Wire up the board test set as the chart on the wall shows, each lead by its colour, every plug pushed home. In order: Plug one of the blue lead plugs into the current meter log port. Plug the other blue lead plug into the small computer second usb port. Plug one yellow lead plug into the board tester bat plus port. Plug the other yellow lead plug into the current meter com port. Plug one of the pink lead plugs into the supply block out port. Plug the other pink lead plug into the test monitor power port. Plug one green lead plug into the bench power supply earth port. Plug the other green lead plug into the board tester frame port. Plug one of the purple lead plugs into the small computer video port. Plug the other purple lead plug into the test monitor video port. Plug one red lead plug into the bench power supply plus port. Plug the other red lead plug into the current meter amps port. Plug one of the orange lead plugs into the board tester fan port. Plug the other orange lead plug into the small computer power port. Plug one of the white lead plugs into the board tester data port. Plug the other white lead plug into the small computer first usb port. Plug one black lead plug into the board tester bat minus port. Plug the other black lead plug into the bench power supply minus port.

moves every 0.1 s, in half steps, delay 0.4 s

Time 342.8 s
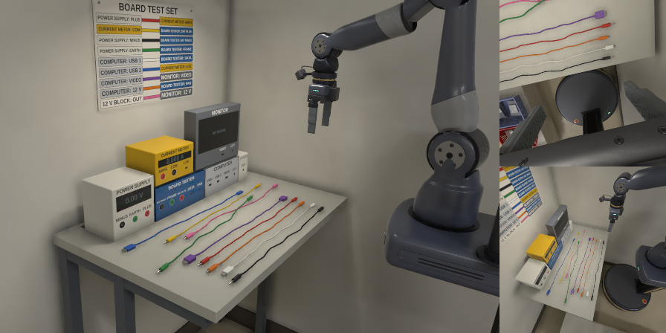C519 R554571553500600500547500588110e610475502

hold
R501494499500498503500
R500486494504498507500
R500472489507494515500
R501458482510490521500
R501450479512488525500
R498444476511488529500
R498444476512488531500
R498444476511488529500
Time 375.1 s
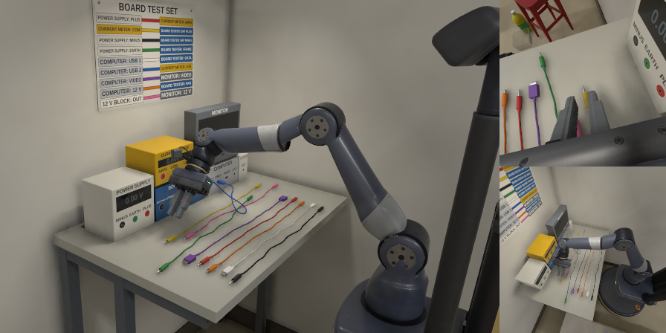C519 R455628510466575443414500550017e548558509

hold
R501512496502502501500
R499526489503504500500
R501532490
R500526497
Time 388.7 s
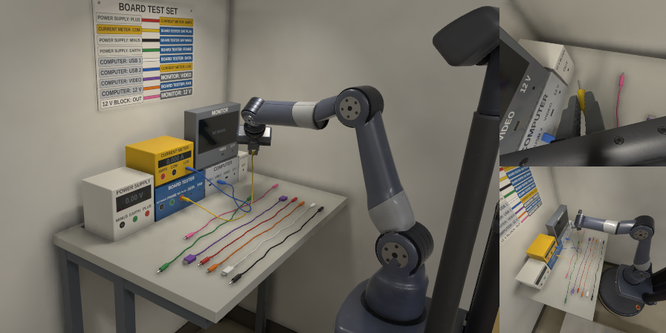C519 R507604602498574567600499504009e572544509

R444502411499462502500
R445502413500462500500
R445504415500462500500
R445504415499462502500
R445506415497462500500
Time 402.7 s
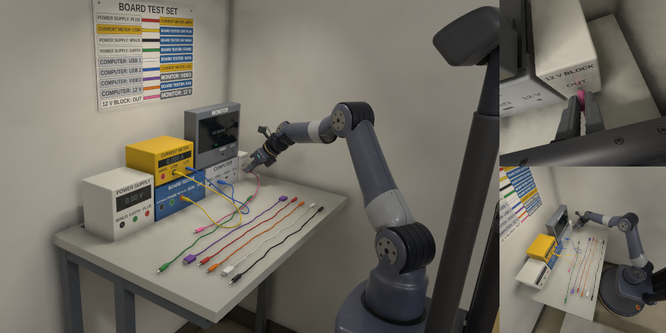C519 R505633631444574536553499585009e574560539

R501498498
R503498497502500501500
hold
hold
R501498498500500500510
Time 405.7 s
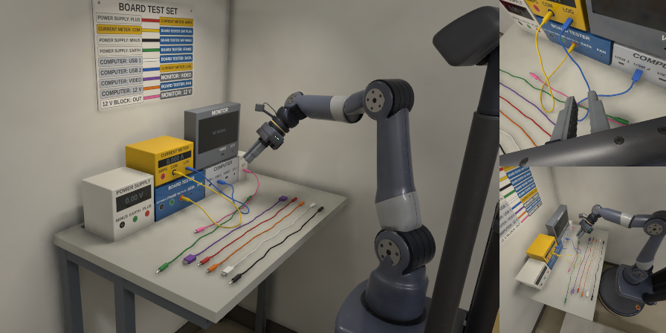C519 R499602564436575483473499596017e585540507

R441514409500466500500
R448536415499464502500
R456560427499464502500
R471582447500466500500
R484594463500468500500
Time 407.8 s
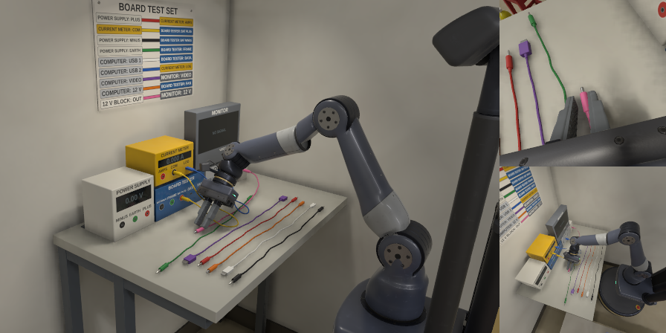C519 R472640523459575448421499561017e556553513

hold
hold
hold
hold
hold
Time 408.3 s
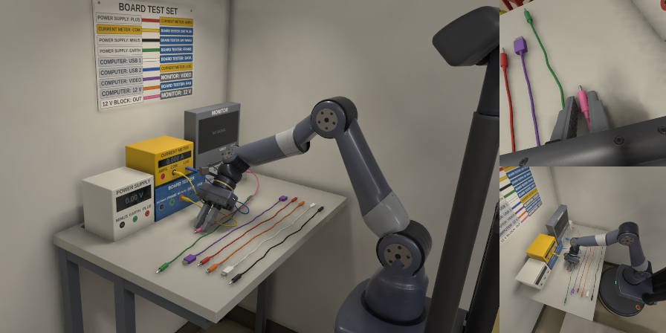C519 R472642523459575448421499561014e556554513

R504482501
R512462502500502500500
R534444503500514500500
R560436503500526500500
R576430503500532500500
R583430507500536500500
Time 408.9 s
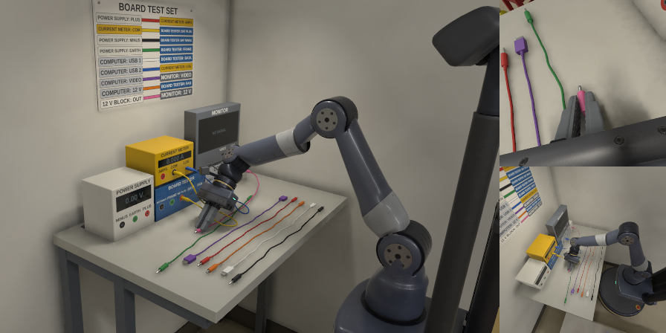C519 R472640523459575448421499561010e557553513

R583434509500536500500
R581436513500536500500
R572438526500536500500
R558448543501536498500
R540462562501538498500
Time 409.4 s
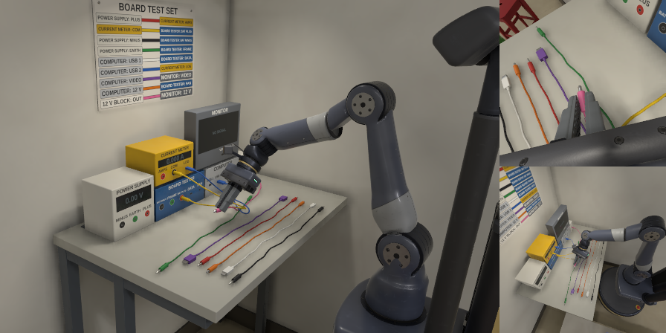C519 R490622524446575461440499580010e583538499

R526472579500538500500
R510482594500538500500
R503488606500538500500
R497492612500538500500
R498492615500538500500
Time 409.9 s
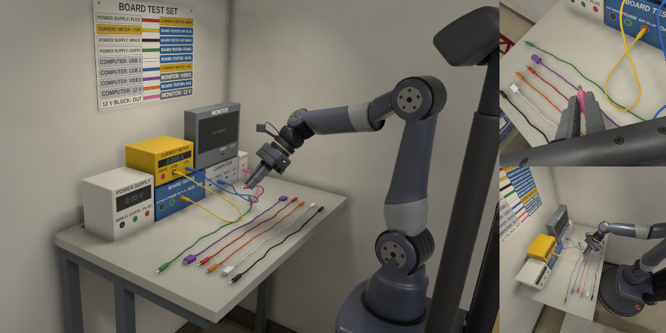C519 R505609533437575480468499595010e597535488

R497494612501538498500
R497496612503538500500
R497498612502538501500
R499498614502540501500
R499500614500540500500
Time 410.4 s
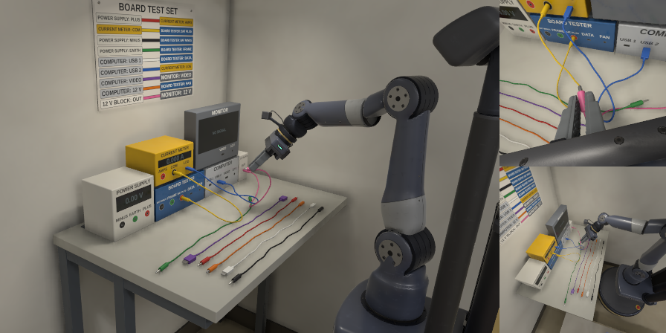C519 R507606561434575502503500600010e593536495

R498500608500538500500
R493502590502530501500
R486504564503520500500
R478508545501512498500
R472512531
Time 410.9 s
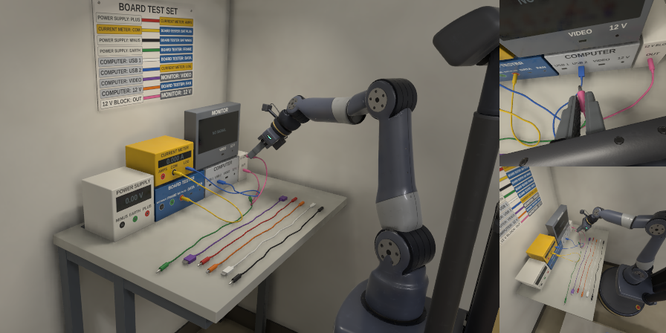C519 R507605595440575528542500591010e585541511

R471512523
R474510515
R486506507
R496500502
hold
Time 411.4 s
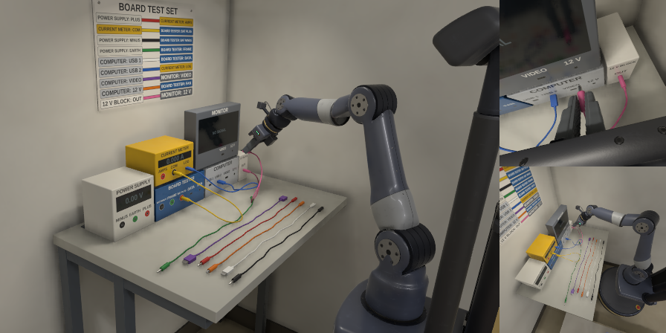C519 R501608610445575536554499584010e578546520

hold
hold
hold
hold
hold
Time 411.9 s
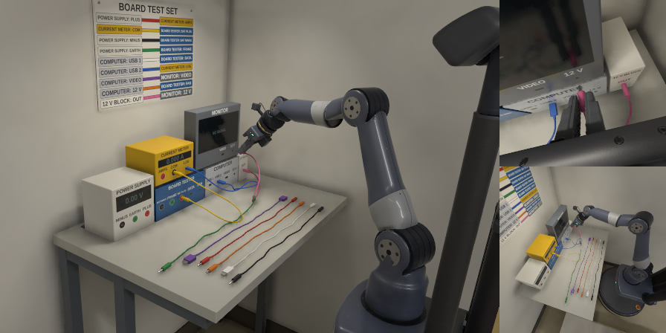C519 R499608612445575536554499584010e577547521

hold
hold
R493500502502500501500
R486500507
R485500508500500503500
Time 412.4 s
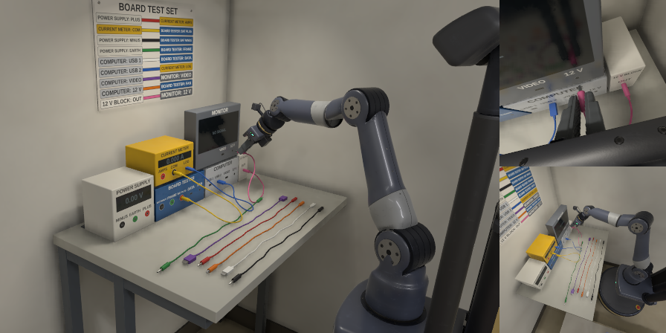C519 R499608612445575536553499584010e577547521

R484498510
R484498510
R484498510502500501500
R481498510
R480498512503500505500
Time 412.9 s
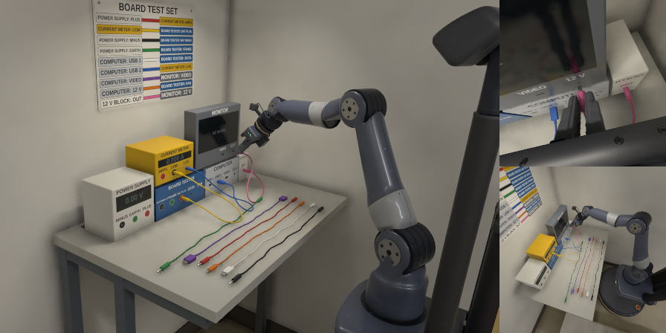C519 R496609613444575536554499584010e575548523

R484498510
hold
R495498503503500503500
R501500498502500501500
R503500497
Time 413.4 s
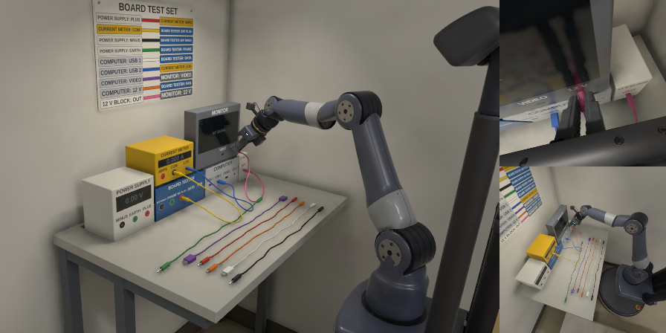C519 R494609614444575536553499585010e573551525

R503500497
hold
hold
R503500497498500499510
R503500497498500499508
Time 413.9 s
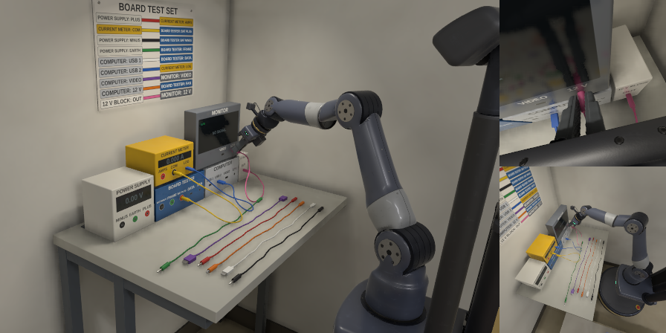C519 R494609614444574537554499584010e574550524

hold
hold
R508492496
R520484488
R531474469500496500500
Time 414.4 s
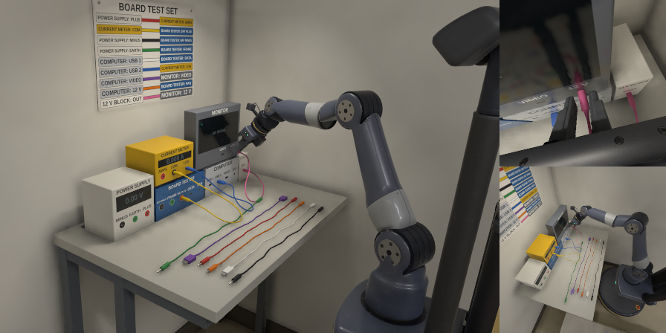C519 R494609614444575536554499584018e574550524

R536466444500490500500
R521468419500484500500
R491484401500474500500
R469498393500468500500
R465500392500466500500
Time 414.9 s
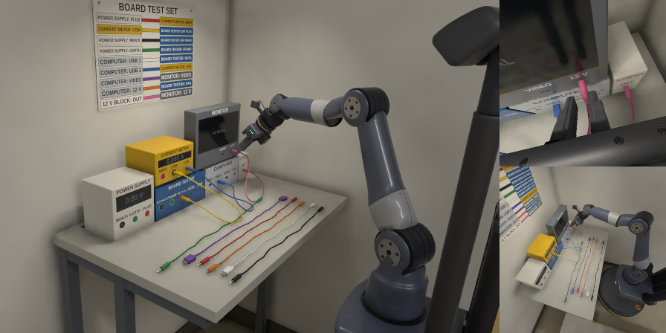C519 R499604608443575534551499586018e579545518

R465498392500466500500
R464498390500464500500
R467498392500464500500
R466498391499464502500
R466500394497466500500
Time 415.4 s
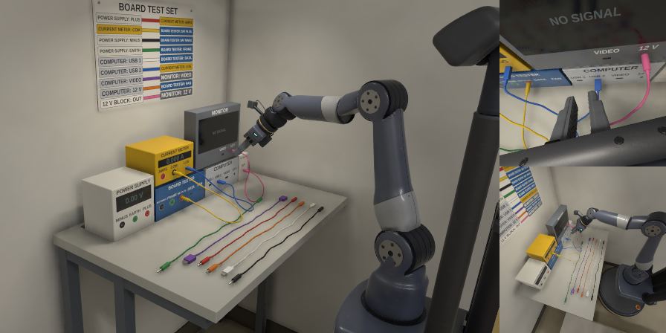C519 R494602582436575520528499596018e583541508

R466500391498466499500
R466498394500466500500
R466498394500466500500
R466498394499466502500
R466498394499466502500
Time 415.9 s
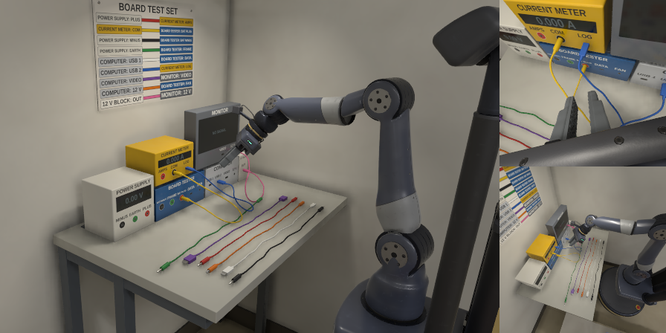C519 R484602553433575498495499600018e584538500

R466500397500466500500
R465500392500466500500
R466500394499466502500
R466498394499466502500
R467502399500466500500
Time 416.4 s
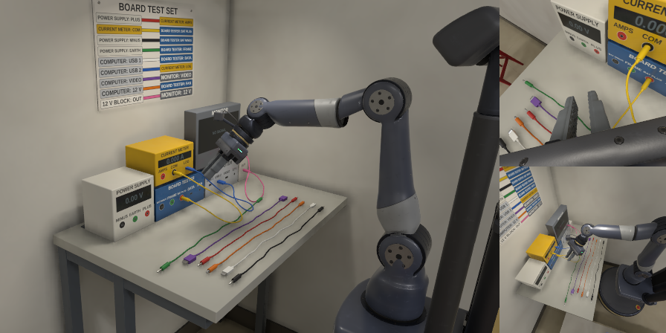C519 R473602521438575475461498592018e580538495

R468512401500464500500
R472528409498464499500
R477548424497464500500
R482572438499464502500
R486590457499466502500
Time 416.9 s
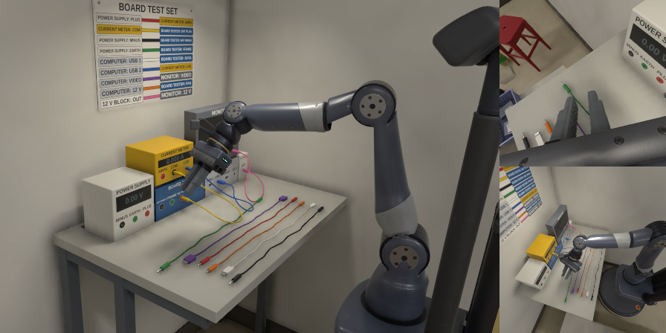C519 R464603495448575459437498577018e574540493

R492590472500470500500
R497580482500476500500
R497562487500484500500
R498546493
R499528494
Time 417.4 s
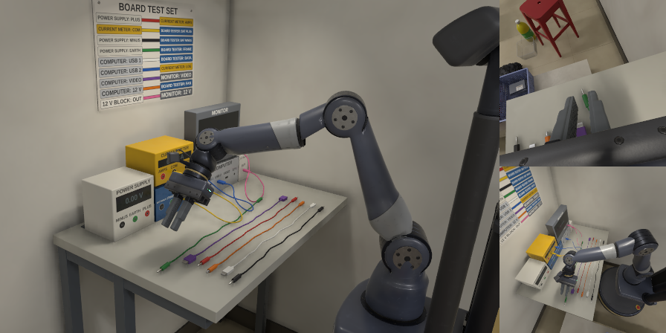C519 R457624478466575443414499550018e554549494

hold
hold
hold
R502498501
hold
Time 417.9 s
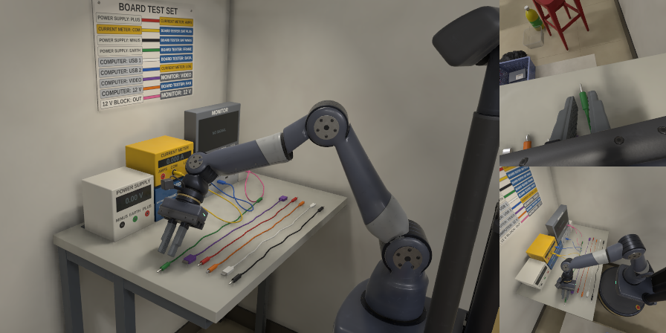C519 R457635475470575441410499544018e548554494

R502498504
hold
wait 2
R501512493
R500526487
R501530490
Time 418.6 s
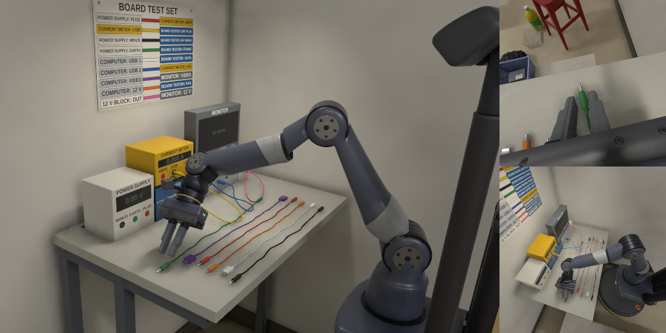C519 R457635476470575441410499544018e548554494

R501524496
R503514500
hold
hold
R502498501500500500483
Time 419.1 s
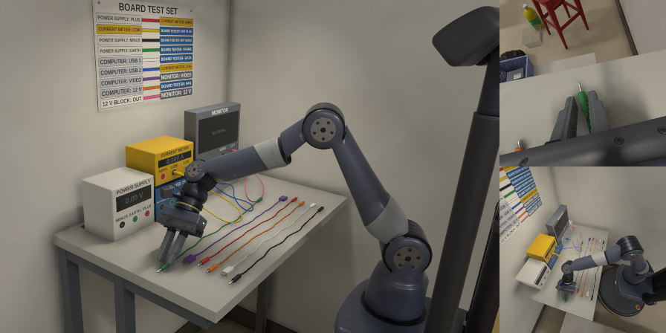C519 R456641474470575441410499544018e546555494

hold
hold
hold
hold
hold
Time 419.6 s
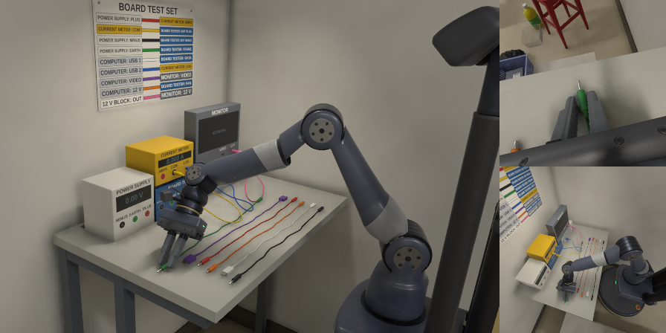C519 R456641474470575441410499544011e546556494

R503480500
R502462501
R500456503500514500500
R501460506500528500500
R499460507500536500500
R497464510500536500500
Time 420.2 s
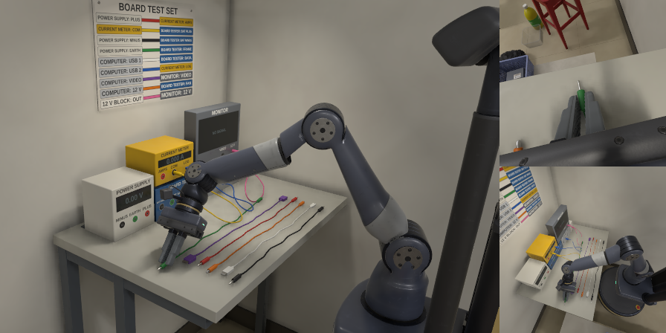C519 R456638474470575441410499544010e547554494

R496468515499538502500
R496472517499538502500
R495476522500540500500
R492484525502538501500
R491490529502538501500
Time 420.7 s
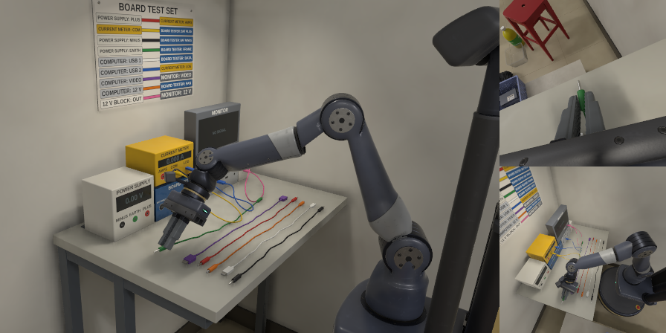C519 R455629476455575451425499567010e555548491

R492494532500538500500
R489494535500540500500
R489496535500538500500
R489500535500538500500
R488500537500538500500
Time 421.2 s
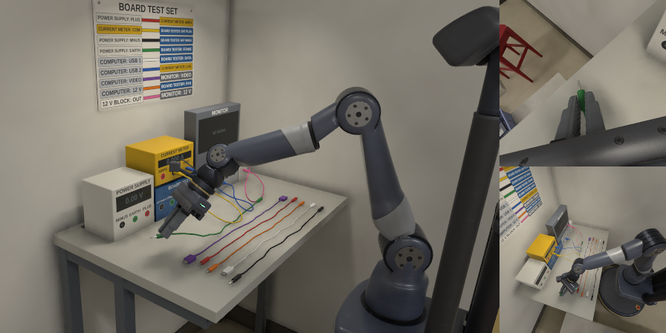C519 R453625483439574472458499591010e564544488

R488498537500538500500
R489498538500538500500
R491500536500540500500
R489498535499540502500
R490498534500538503500
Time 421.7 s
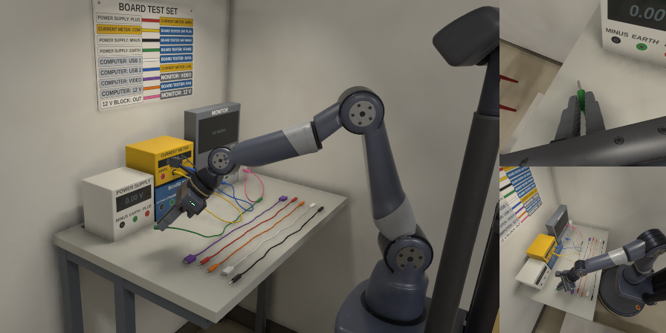C519 R450624492433574493489499599010e564543487

R492502532500540500500
R491506529500540500500
R491510529500538500500
R490518525500534500500
R486522520502526501500
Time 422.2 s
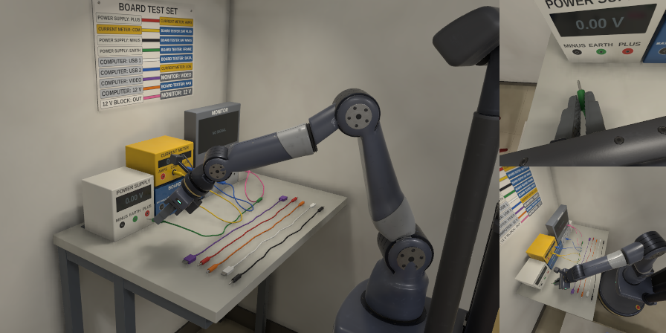C519 R446625502436574519528499596010e560545486

R479520519502516501500
R472518521499506502500
R471514520
R475510518
R487504510
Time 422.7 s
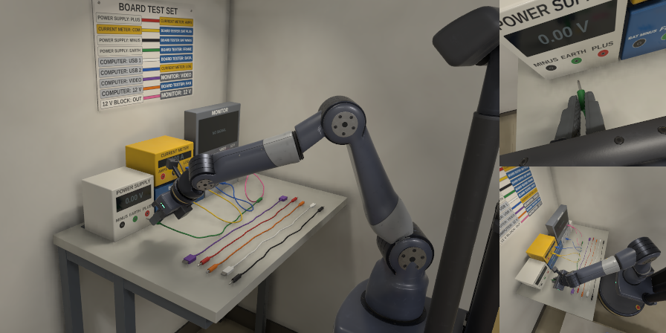C519 R442630508443574537553499585010e552550484

hold
R502498501
hold
R502498501
R495498503
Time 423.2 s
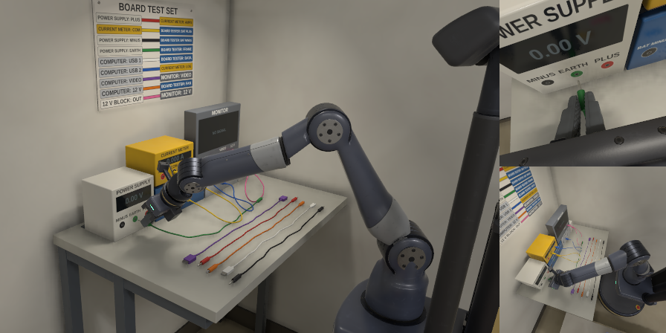C519 R437632512443574536553500585010e547554486

R488498508502500501500
R484498513
R483496512502500501500
R483498512502500501500
R483498512
R483498512500500503500
R478498513502500504500
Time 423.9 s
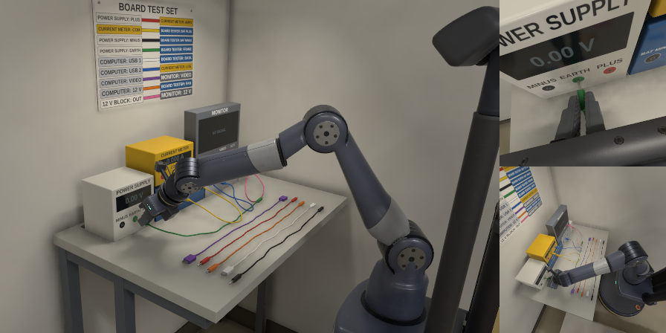C519 R434632514443573537553499585010e545555486

hold
hold
R495498503500500503500
R503498500499500502500
R504498498
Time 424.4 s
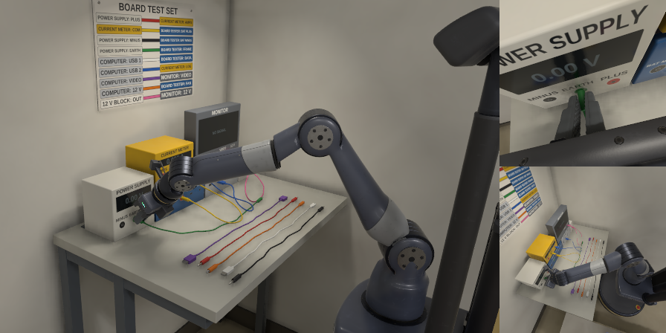C519 R431632515443573538554498584010e542558487

hold
hold
hold
hold
R505498497
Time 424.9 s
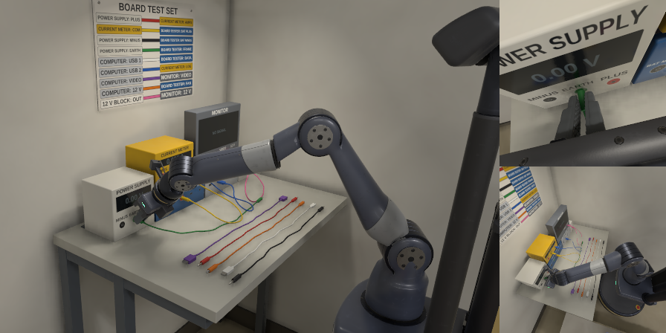C519 R431632515443573537554499584010e543557487

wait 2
R505498497498498499510
R505498497498498499508
R504496498500500500500
hold
R508494496
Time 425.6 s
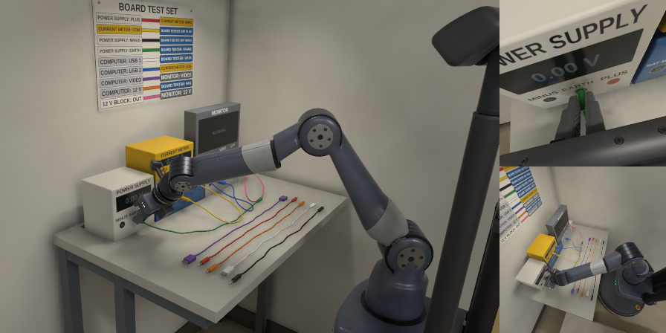C519 R431632515443573537554499584010e543557487

R522484490
R541468479500502500500
R560450469500506500500
R571434468500514500500
R574426473500522500500
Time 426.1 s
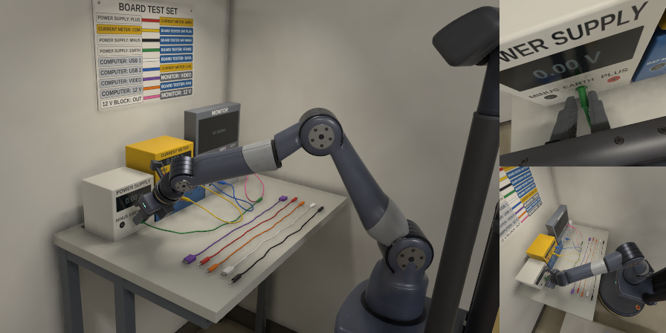C519 R432632514443573537553499585018e545556486

R575424482500528500500
R580424488498534499500
R580434510498536499500
R580446535500536500500
R578464560500536500500
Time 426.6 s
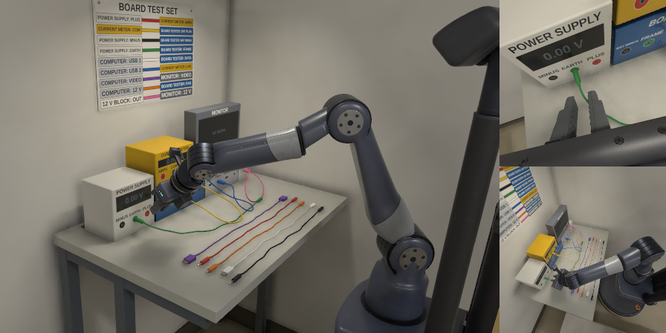C519 R447618507446573542561499579018e558547482

R570482579498536499500
R568492593498536499500
R563496597500534500500
R563498597501532498500
R560498594501530498500
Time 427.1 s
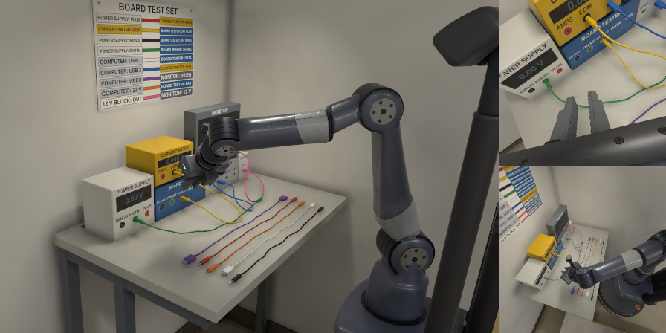C519 R470602514464573558585500553018e573540483

R561498595500532500500
R561500595500532500500
R561500595500532500500
R559498591500530500500
R558502590500530500500
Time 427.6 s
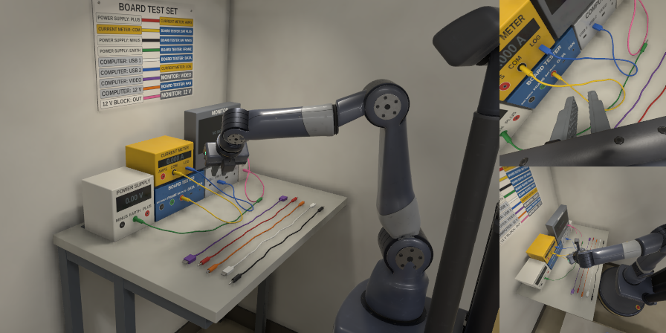C519 R487602540483574565597499525018e577538488

R558510590501534498500
R554528582501534498500
R550552571500534500500
R542574556502534501500
R530590536502532501500
